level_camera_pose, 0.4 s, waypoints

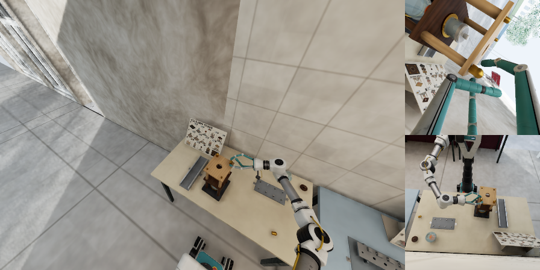R 203 820 525, -91 31 26, -30 -95 6, 59, tips 0 53 154, 23 13 199, -24 13 199. Base. Camera 1147, 0 71 70, 100 0 0
R551705381409531526470405506059t500500500i500500500m500500500 B500500500

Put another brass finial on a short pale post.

R552695380409532526468405507059
